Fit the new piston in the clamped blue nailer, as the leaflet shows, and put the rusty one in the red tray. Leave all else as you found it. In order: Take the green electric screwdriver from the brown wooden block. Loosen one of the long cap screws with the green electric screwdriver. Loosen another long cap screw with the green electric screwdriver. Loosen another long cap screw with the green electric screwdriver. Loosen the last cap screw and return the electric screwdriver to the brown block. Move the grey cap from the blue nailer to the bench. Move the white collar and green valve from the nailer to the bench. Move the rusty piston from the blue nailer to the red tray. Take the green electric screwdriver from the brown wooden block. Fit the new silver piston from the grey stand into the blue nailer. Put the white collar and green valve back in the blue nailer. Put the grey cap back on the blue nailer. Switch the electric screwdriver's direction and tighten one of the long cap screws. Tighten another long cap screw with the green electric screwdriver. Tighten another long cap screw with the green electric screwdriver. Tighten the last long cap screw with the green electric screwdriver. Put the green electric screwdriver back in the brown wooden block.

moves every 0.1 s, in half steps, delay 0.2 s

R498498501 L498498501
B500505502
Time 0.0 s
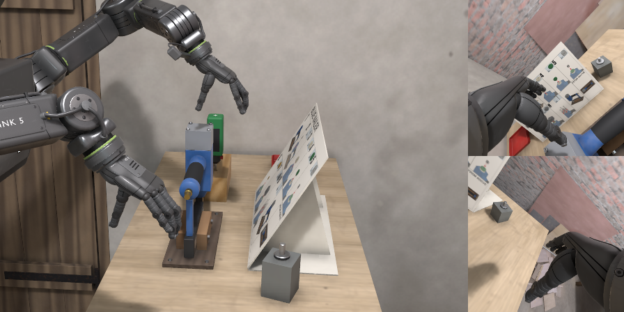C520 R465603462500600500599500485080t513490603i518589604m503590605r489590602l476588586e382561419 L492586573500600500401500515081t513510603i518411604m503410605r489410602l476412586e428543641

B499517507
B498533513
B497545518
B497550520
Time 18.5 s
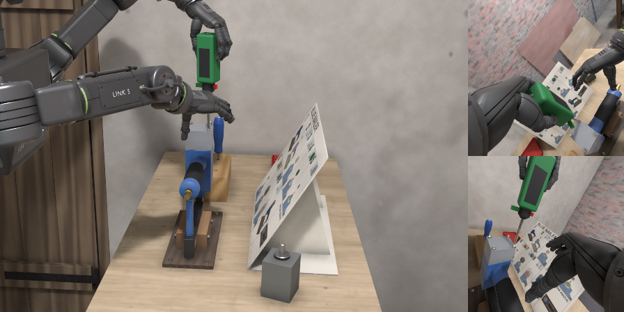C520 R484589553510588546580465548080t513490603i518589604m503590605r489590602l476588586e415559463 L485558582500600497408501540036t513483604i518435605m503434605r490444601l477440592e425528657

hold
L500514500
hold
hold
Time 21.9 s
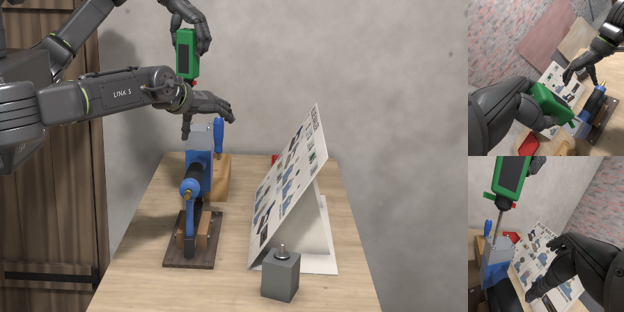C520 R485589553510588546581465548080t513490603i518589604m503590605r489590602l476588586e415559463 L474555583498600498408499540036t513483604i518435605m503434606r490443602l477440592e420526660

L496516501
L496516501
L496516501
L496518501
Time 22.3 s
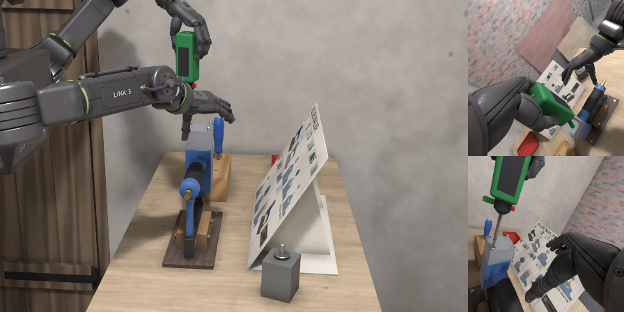C520 R485589553510588546581465548080t513490603i518589604m503590605r489590602l476588586e415559463 L474558583498600498408499540036t513483604i518435605m503434605r490444601l477440592e420526661

L498516501
L501514502
hold
L501512502
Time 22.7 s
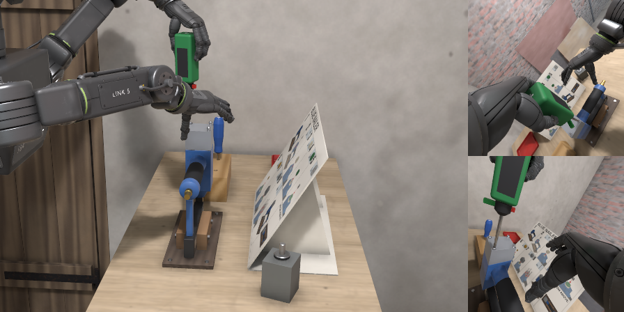C520 R484589553510588546580465548080t513490603i518589604m503590605r489590602l476588586e415559463 L473558583499600497408500540036t513483604i518435605m503434605r490444601l477440592e421527661

hold
hold
hold
Lt504462484r500499501
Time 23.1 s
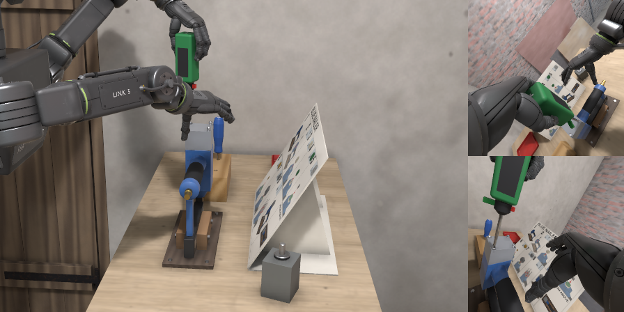C520 R484589553510588546580465548080t513490603i518589604m503590605r489590602l476588586e415559463 L473558583499600497408500540036t513483604i518435605m503434605r490444601l477440592e421527661

hold
hold
Lr500498500
hold
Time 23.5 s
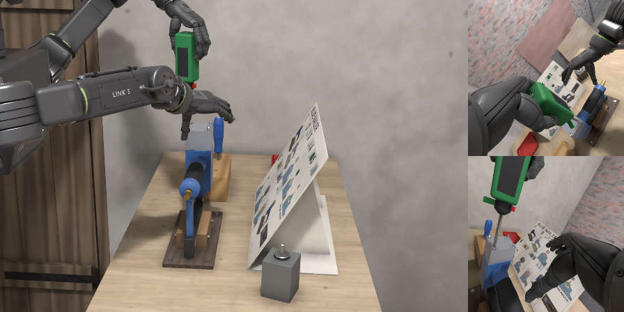C520 R484589553510588546580465548080t513490603i518589604m503590605r489590602l476588586e415559463 L473558583499600497408500540036t513483604i518435605m503434605r489444602l477440592e421527661

L501512502
Li499524494m500514497r500504499
hold
hold
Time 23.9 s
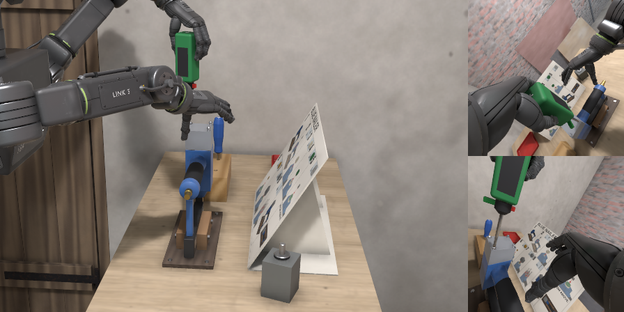C520 R484589553510588546580465548080t513490603i518589604m503590605r489590602l476588586e415559463 L473558583499600497408500540036t512483604i518435605m503434605r489442602l477440592e421527661

L498514501m500514496r500498501
Lr500495501
hold
L501512502r500499500
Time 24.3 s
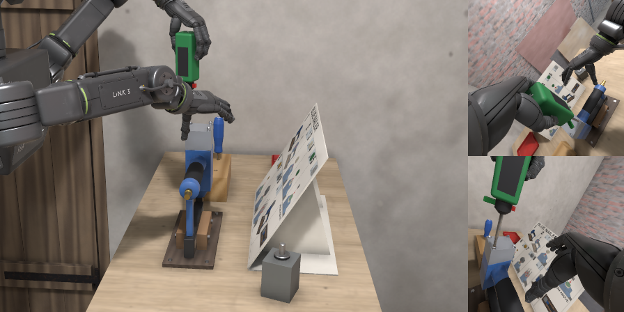C520 R484589553510588546580465548080t513490603i518589604m503590605r489590602l476588586e415559463 L473557583499600497408500540036t512483604i519435605m503434605r489445602l477440592e421527661

Lt505463484r501506499
hold
Lr500503499
Lr500495501
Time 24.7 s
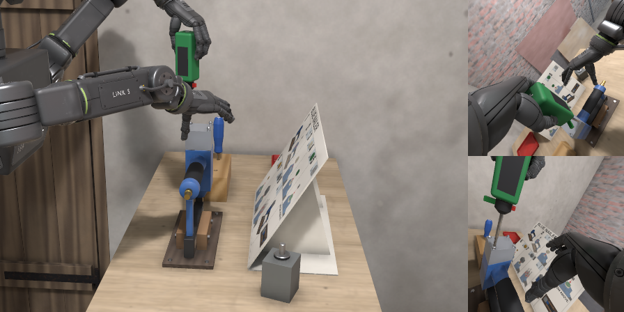C520 R484589553510588546580465548080t513490603i518589604m503590605r489590602l476588586e415559463 L473557583499600497408500540036t512483604i519435605m503434605r490444602l477440592e421527661

hold
Lr500497501
Lt506463484r500503499
hold
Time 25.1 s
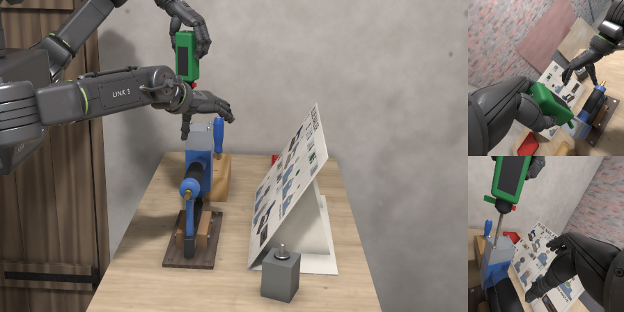C520 R484589553510588546580465548080t513490603i518589604m503590605r489590602l476588586e415559463 L473557583499600497408500540036t512482604i519435605m503434605r490442602l477440592e421527661

hold
Lr500499500
hold
hold
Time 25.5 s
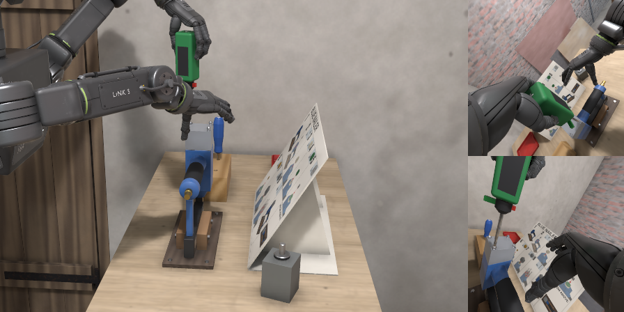C520 R484589553510588546580465548080t513490603i518589604m503590605r489590602l476588586e415559463 L473557583499600497408500540036t513483604i519435605m503434605r490445601l477440592e421527661

Lr500501500
hold
L499504502
L499486502
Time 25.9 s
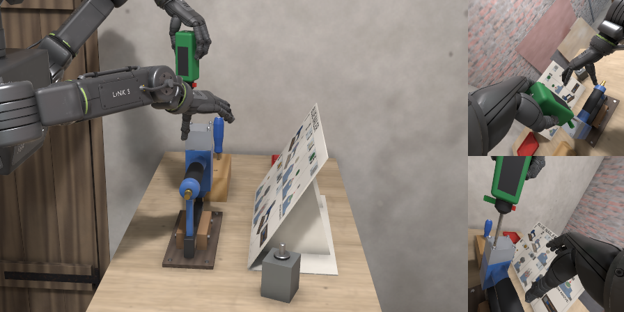C520 R484589553510588546580465548080t513490603i518589604m503590605r489590602l476588586e415559463 L473557583499600497408500540036t513483604i519434605m503434605r490444601l477440592e421527661

L498476509t504462483r500499500
L499476521502500499500
L498480538e485500521
L499490556e475502532
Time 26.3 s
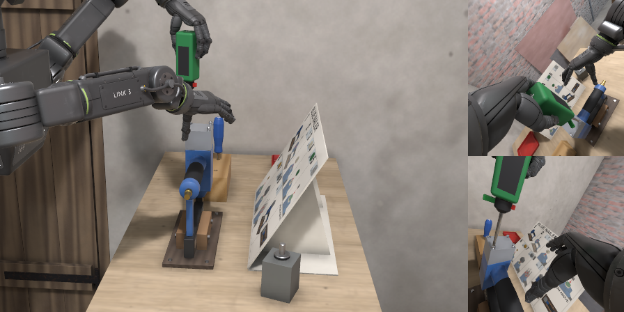C520 R485590553510588546581466548080t513490603i518589604m503590605r489590602l476588586e415559463 L474556583498600498408499540036t514482604i519434606m503434605r489444602l477440592e420526661

L500498562t504463484i498525493r500501500e473504537
L503504555502500499500e480508532
L500504539e487508522
Li500525493r500499500
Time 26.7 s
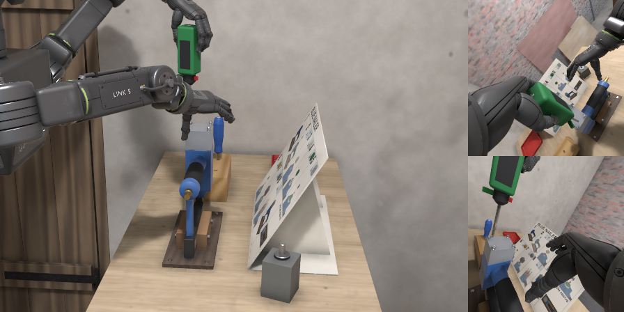C520 R484589553510588546580465548080t513490603i518589604m503590605r489590602l476588586e415559463 L474554591499600498408499540036t513482604i517434606m503434605r489444602l477440592e416527667

hold
L496498501
hold
Lt503463484m501514497r500501500
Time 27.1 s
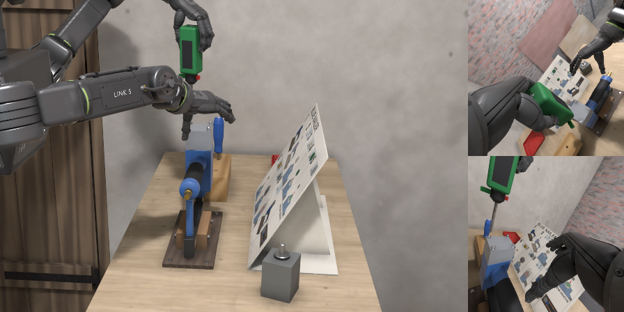C520 R485589553510588546581466548080t513490603i518589604m503590605r489590602l476588586e415559463 L474555595498600499408499540036t513482604i517434605m503434605r489444601l477440592e415528668

hold
L498498501498500501500
L498496501494500502500r500499500
L498496501493500504500
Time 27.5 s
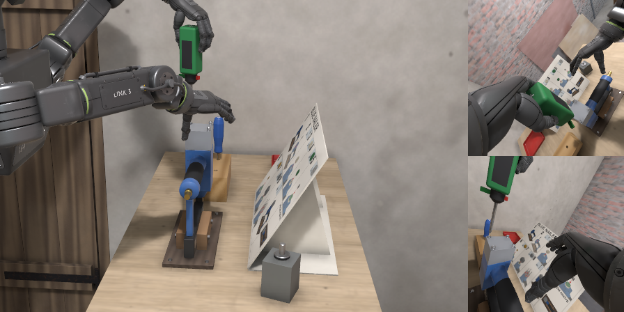C520 R485589553510588546581465548080t513490603i518589604m503590605r489590602l476588586e415559463 L474555595498600499408499540036t513482604i517434606m503434606r489445602l477440592e415528668

hold
Lr501501500
hold
hold
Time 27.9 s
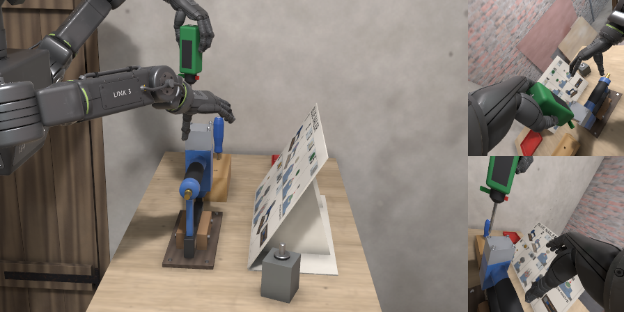C520 R485589553510588546581465548080t513490603i518589604m503590605r489590602l476588586e415559463 L475555595497600496408499540036t512482604i517434606m503434606r489444602l477440592e416529669

L496500501499500498500
L494506500r500499500
L494510500501500498500
L496514499501500498500
L496516499r500502500
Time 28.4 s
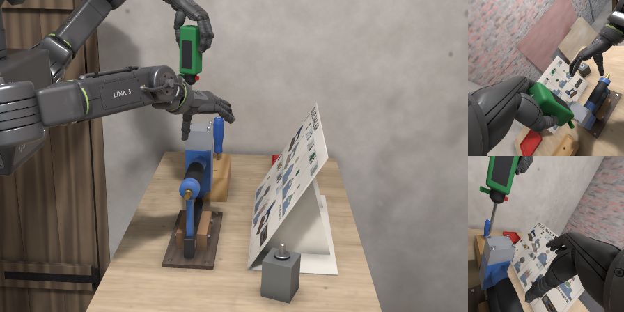C520 R485589553510588546581465548080t513490603i518589604m503590605r489590602l476588586e415559463 L474556595497600496408499540036t512482604i517434606m503434606r490444602l477440592e416529669

L498516501
L496516501
L498518501r500497500
hold
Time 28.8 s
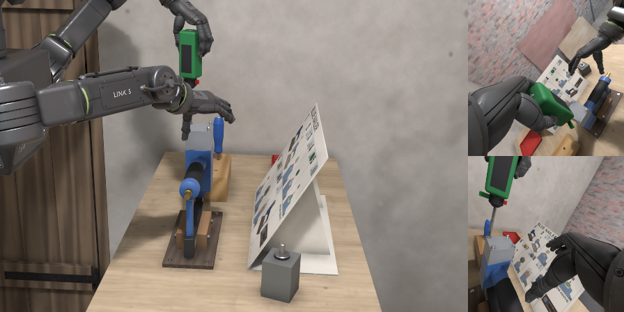C520 R484589553510588546580465548080t513490603i518589604m503590605r489590602l476588586e415559463 L474558594498600496408500540036t512482604i517434605m503434606r490445602l477440592e416529670

L500514500
Lr500504499
hold
hold
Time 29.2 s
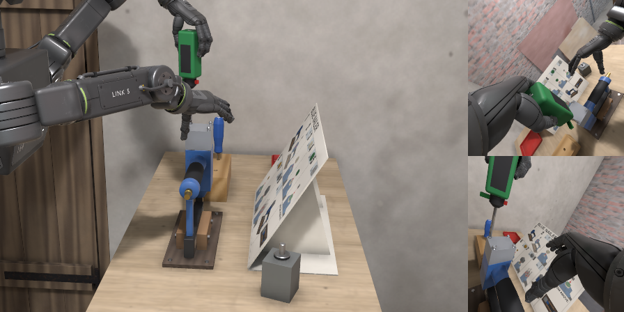C520 R484589553510588546580465548080t513490603i518589604m503590605r489590602l476588586e415559463 L474558594499600496409501540036t511482604i518434605m504434605r489443601l477440592e416530670

L499512502r500499500
hold
hold
Lr501501500
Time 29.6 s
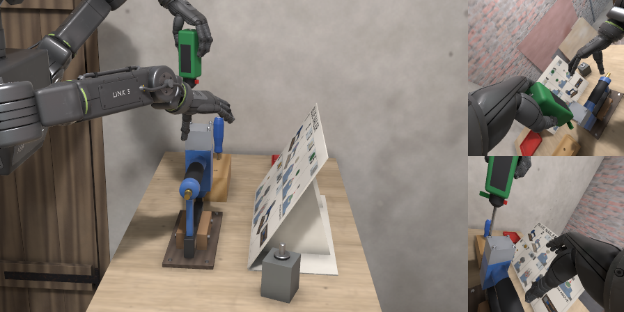C520 R484589553510588546580465548080t513490603i518589604m503590605r489590602l476588586e415559463 L474558594499600496409501540036t511482604i518435605m504434605r489445601l477440592e416530670

hold
hold
hold
L501512502r500499500
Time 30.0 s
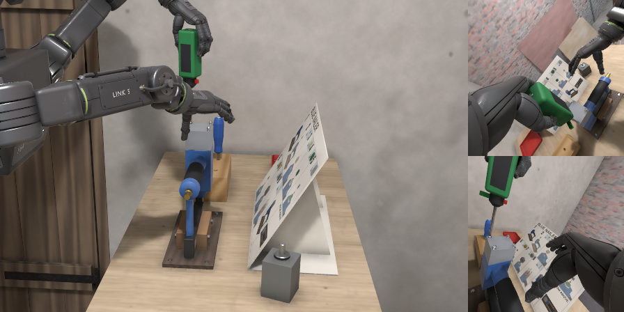C520 R484589553510588546580465548080t513490603i518589604m503590605r489590602l476588586e415559463 L474558594499600496409501540036t511482604i518435605m504434605r490445601l477440592e416530670

hold
hold
Lr500502500
L498514501
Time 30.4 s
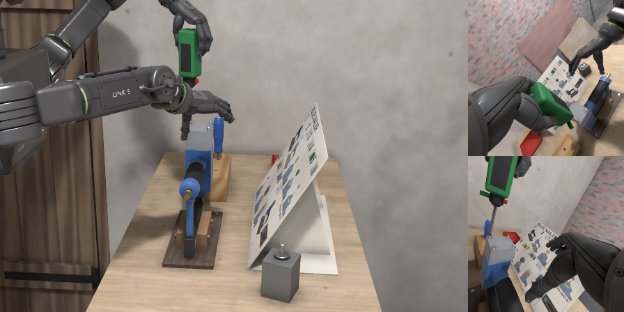C520 R484589553510588546580465548080t513490603i518589604m503590605r489590602l476588586e415559463 L474557594499600496409501540036t511482604i518435605m504434605r490444601l477440592e416530670

hold
L498514501r500498501
L500512500
Lr500497501
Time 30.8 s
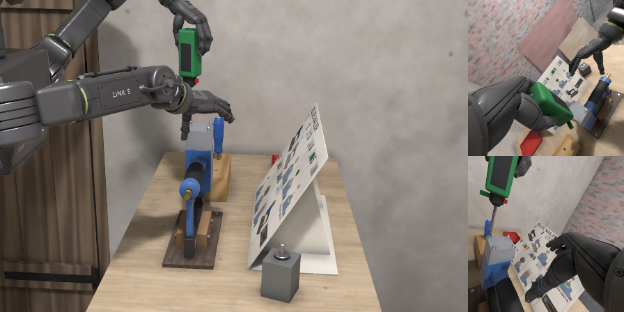C520 R484589553510588546580465548080t513490603i518589604m503590605r489590602l476588586e415559463 L474557594499600496409501540036t511482604i518435605m504434605r490445601l477440592e416530670

hold
hold
L499514502
Lr500500499
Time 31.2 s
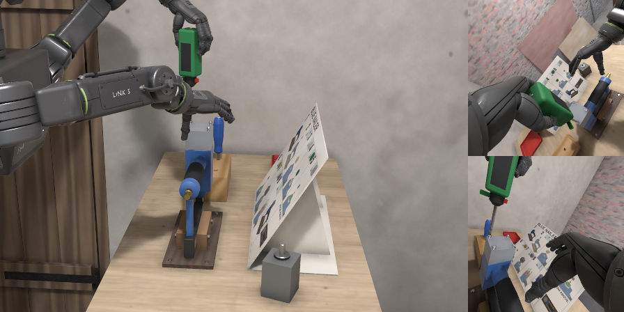C520 R484589553510588546580465548080t513490603i518589604m503590605r489590602l476588586e415559463 L474557594499600496409501540036t511482604i518435605m504434605r489444602l477440592e416529670

hold
hold
Lt506463484r500503500
hold
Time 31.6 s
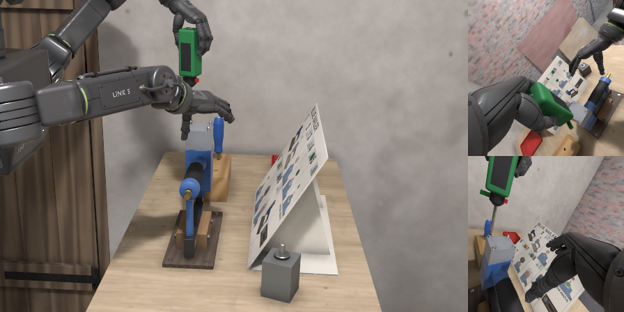C520 R484589553510588546580465548080t513490603i518589604m503590605r489590602l476588586e415559463 L474557594499600496409501540036t511482604i518435605m504434605r489444601l477440592e416530670

hold
Lr500496501
hold
hold
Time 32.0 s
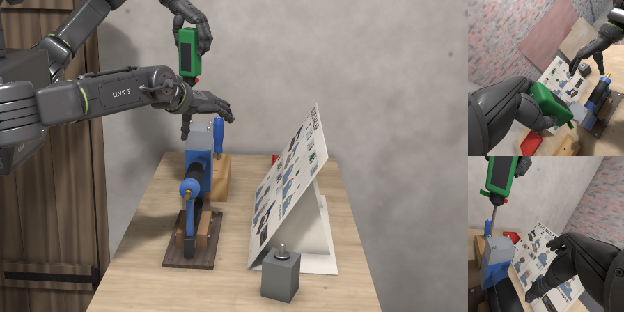C520 R484589553510588546580465548080t513490603i518589604m503590605r489590602l476588586e415559463 L474557594499600496409501540036t512482604i517434605m504434605r489446602l477440592e416530670

Lt504463484r500501500
Lr501503499
hold
Lr501500500
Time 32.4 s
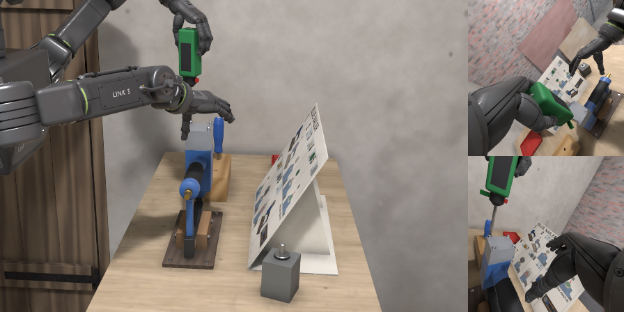C520 R484589553510588546580465548080t513490603i518589604m503590605r489590602l476588586e415559463 L474557594499600496409501540036t512482604i517435605m504434605r489443602l477440592e416530670

hold
hold
hold
hold
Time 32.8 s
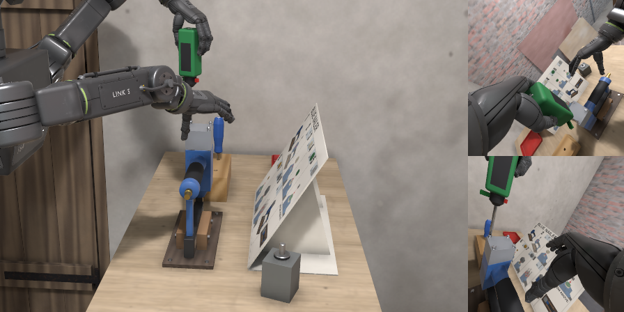C520 R484589553510588546580465548080t513490603i518589604m503590605r489590602l476588586e415559463 L474557594499600496409501540036t511482604i518435605m504434605r490443602l477440592e416530670

hold
hold
hold
hold
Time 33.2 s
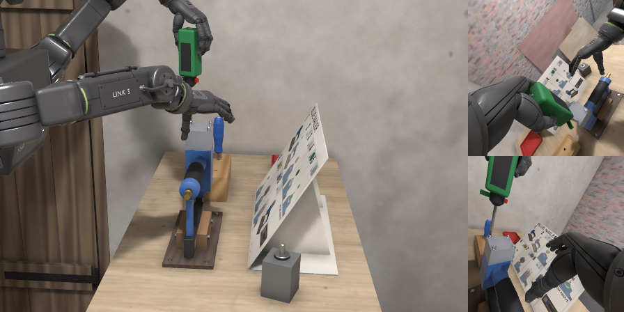C520 R484589553510588546580465548080t513490603i518589604m503590605r489590602l476588586e415559463 L474557594499600496409501540036t511482604i518435605m504434605r490443602l477440592e416530670

Lr500501499
hold
hold
Lr500503499
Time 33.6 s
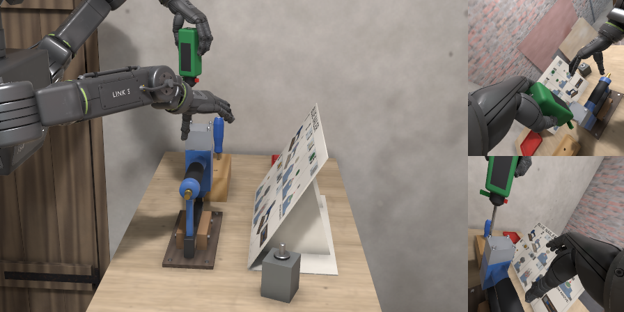C520 R484589553510588546580465548080t513490603i518589604m503590605r489590602l476588586e415559463 L474557594499600496409501540036t511482604i518435605m504434605r490444602l477440592e416530670

hold
hold
hold
Lr500500501
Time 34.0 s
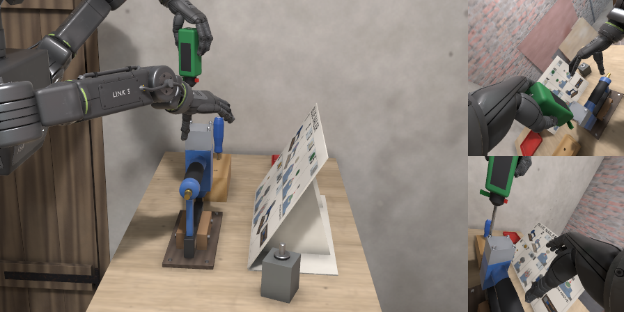C520 R484589553510588546580465548080t513490603i518589604m503590605r489590602l476588586e415559463 L474557594499600496409501540036t511482604i518435605m504434605r489445601l477440592e416530670

hold
hold
Lr500498500
hold
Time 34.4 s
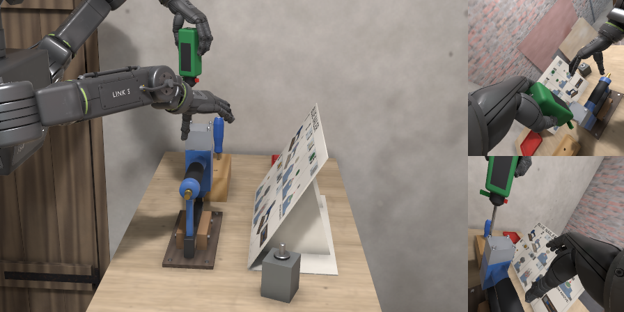C520 R484589553510588546580465548080t513490603i518589604m503590605r489590602l476588586e415559463 L474557594499600496409501540036t511482604i518435605m504434605r489444602l477440592e416530670

hold
Lr500502499
hold
hold
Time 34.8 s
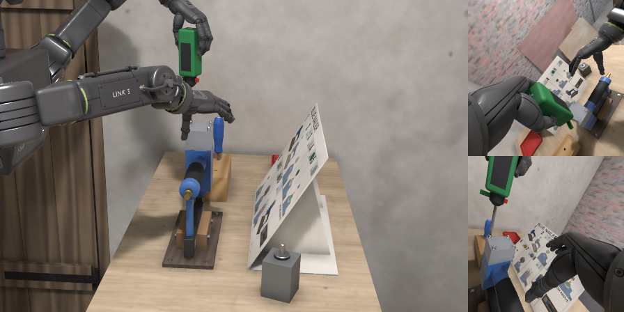C520 R484589553510588546580465548080t513490603i518589604m503590605r489590602l476588586e415559463 L474557594499600496409501540036t511482604i518435605m504434605r489443602l477440592e416530670

hold
hold
hold
hold
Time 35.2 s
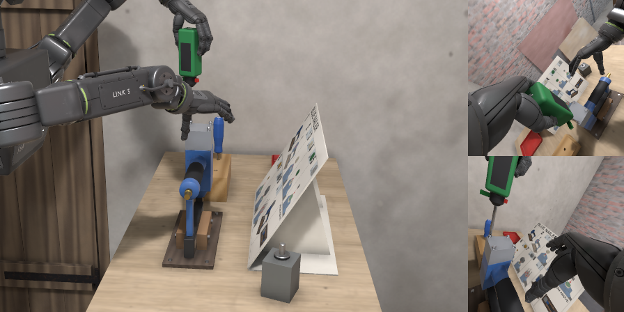C520 R484589553510588546580465548080t513490603i518589604m503590605r489590602l476588586e415559463 L474557594499600496409501540036t511482604i518435605m504434605r489444601l477440592e416530670

hold
hold
hold
hold
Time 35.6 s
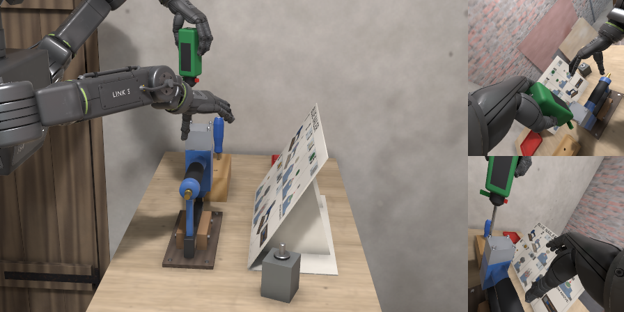C520 R484589553510588546580465548080t513490603i518589604m503590605r489590602l476588586e415559463 L474557594499600496409501540036t511482604i518435605m504434605r489444601l477440592e416530670

hold
hold
hold
hold
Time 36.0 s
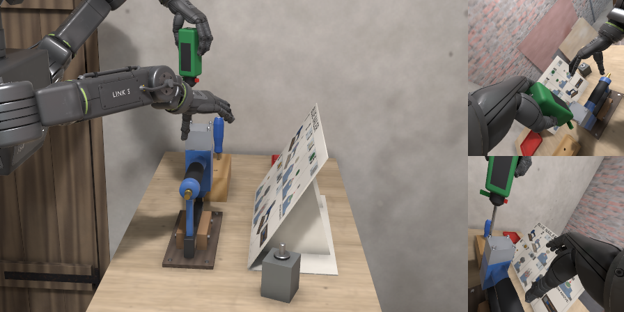C520 R484589553510588546580465548080t513490603i518589604m503590605r489590602l476588586e415559463 L474557594499600496409501540036t511482604i518435605m504434605r489444601l477440592e416530670

hold
hold
hold
hold
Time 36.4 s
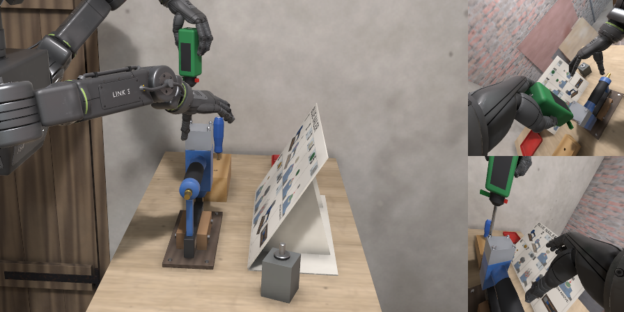C520 R484589553510588546580465548080t513490603i518589604m503590605r489590602l476588586e415559463 L474557594499600496409501540036t511482604i518435605m504434605r489444601l477440592e416530670

hold
hold
hold
hold
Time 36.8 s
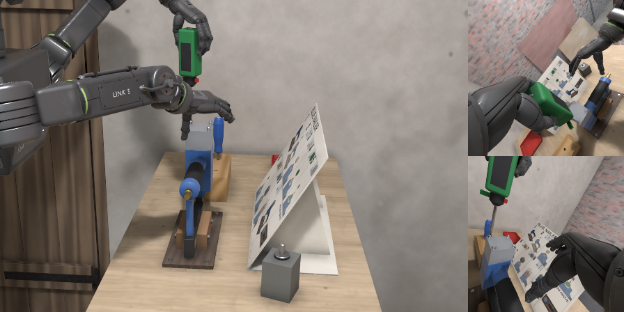C520 R484589553510588546580465548080t513490603i518589604m503590605r489590602l476588586e415559463 L474557594499600496409501540036t511482604i518435605m504434605r489444601l477440592e416530670

hold
hold
hold
hold
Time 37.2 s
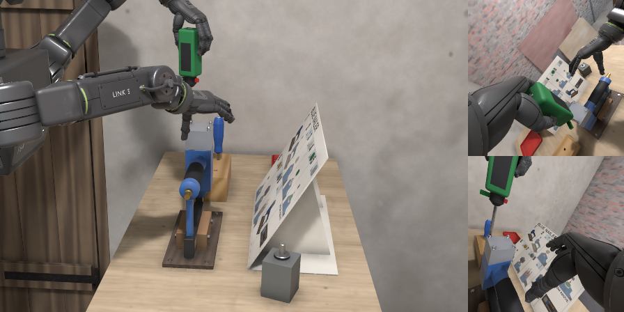C520 R484589553510588546580465548080t513490603i518589604m503590605r489590602l476588586e415559463 L474557594499600496409501540036t511482604i518435605m504434605r489444601l477440592e416530670

hold
hold
hold
hold
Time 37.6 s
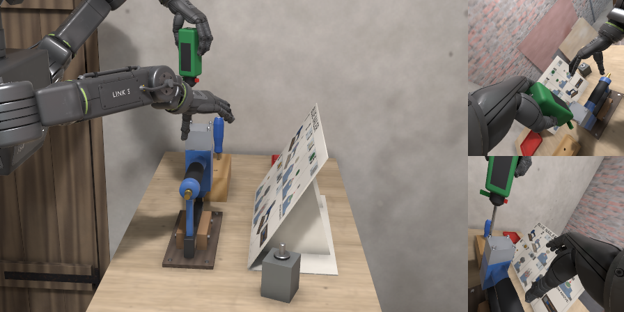C520 R484589553510588546580465548080t513490603i518589604m503590605r489590602l476588586e415559463 L474557594499600496409501540036t511482604i518435605m504434605r489444601l477440592e416530670

hold
hold
hold
hold
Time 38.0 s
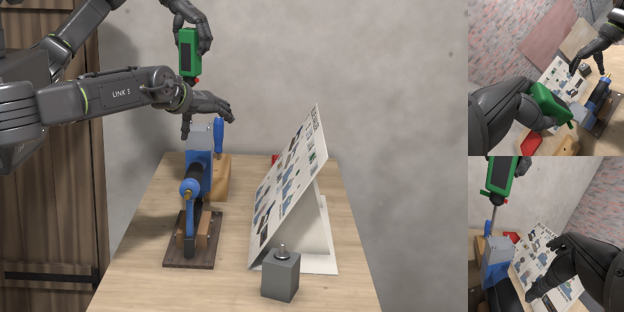C520 R484589553510588546580465548080t513490603i518589604m503590605r489590602l476588586e415559463 L474557594499600496409501540036t511482604i518435605m504434605r489444601l477440592e416530670

hold
hold
hold
hold
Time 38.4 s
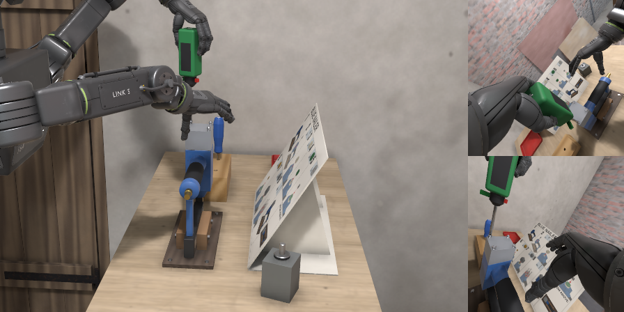C520 R484589553510588546580465548080t513490603i518589604m503590605r489590602l476588586e415559463 L474557594499600496409501540036t511482604i518435605m504434605r489444601l477440592e416530670

hold
hold
hold
hold
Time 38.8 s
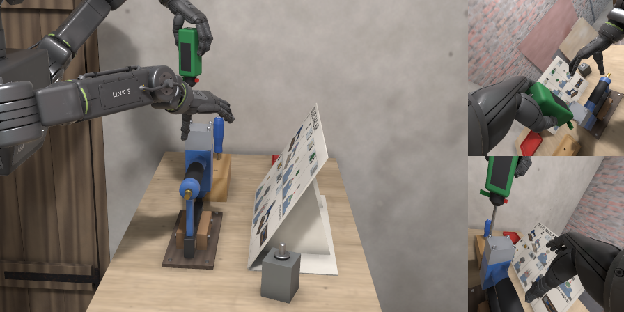C520 R484589553510588546580465548080t513490603i518589604m503590605r489590602l476588586e415559463 L474557594499600496409501540036t511482604i518435605m504434605r489444601l477440592e416530670

hold
hold
R496500516495508504500 L498504501
R494500533489516507500 L499492502t506463483r501500501
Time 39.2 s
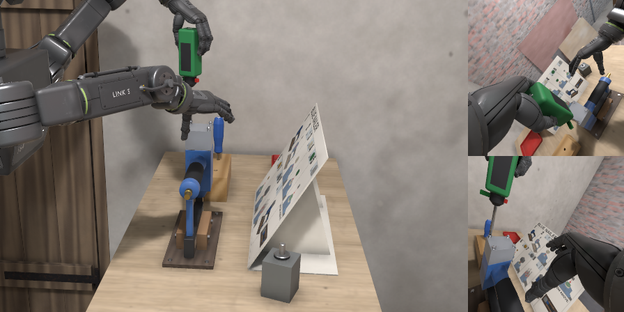C520 R484589553510588546580465548080t513490603i518589604m503590605r489590602l476588586e415559463 L474557594499600496409501540036t511482604i518435605m504434605r489444601l477440592e416530670

R492500554482526511500 L503474512501496502500
R489498567477532513500 L507462525500492500500
R485496575475538513500 L514478550500488500500t505463484r500497500
R484496579475540513500 L520514573500484500500e487520535
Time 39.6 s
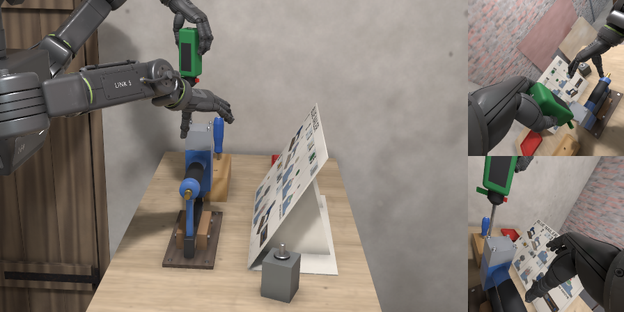C520 R484590558510591540586472543080t513490603i518589604m503590605r489590602l476588586e419553469 L475556595498600496408500539036t512482604i518434605m504434606r490444602l477440592e416529670

R486498578473542514500 L525552584500480500500
R489498580473542514500e543434627 L528578588500478500500r500503499
R489500580473542514500e536438637 L527594584500478500500r500505499
R487500580473540514500 L527600582500478500500
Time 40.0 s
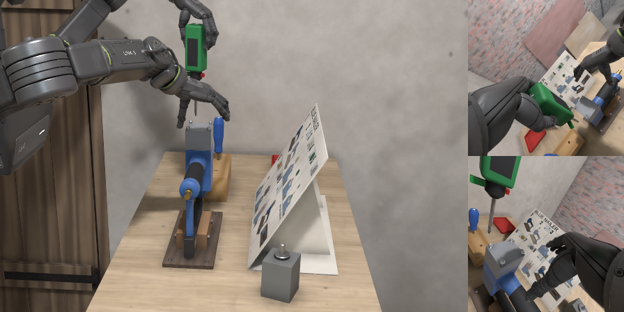C520 R482590570509597525595485527080t513490603i518589604m503590605r490590602l476588586e426543486 L478558606498600496405500531036t512482604i518434605m504434606r490442602l477440592e414533676

R486500578473540514500 L526600578500478500500m500514496r500499500
R485502575475538515500 L526600578501478502500t504462483r500495501
R488512555478532512500e509482616 L526600578501478502500e492552538
R492522531486524508500e504488582 L525600576500480500500r501500500
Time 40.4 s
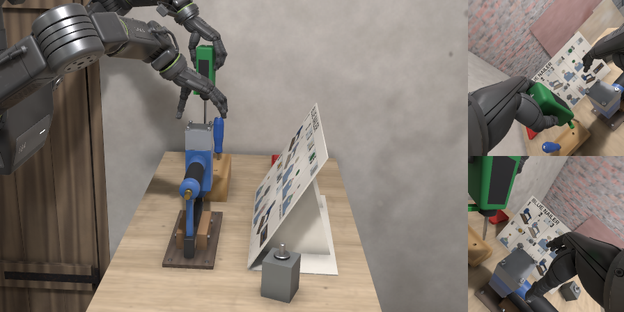C520 R481590582504600509600495506080t513490603i518589604m503590605r490590602l476588586e431535508 L483574619499600495402500520036t512482604i517434605m503434606r489445601l477440592e412542684

R494520510e500492546 L519596563500484500500t504463484r501504499e496558532
R496512501496506501500 L513588548502486499500e499556527
L507572527r500502500
L502552514r500500501
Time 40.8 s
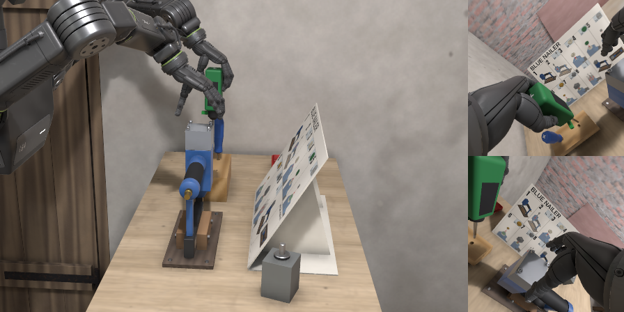C520 R480593588500600500600500494080t513490603i518589604m503590605r490590602l476588586e431533518 L487590631498600495400499509036t512483604i517435605m503434606r490444602l477440592e411551689

L499530504
Lr500498500
hold
hold
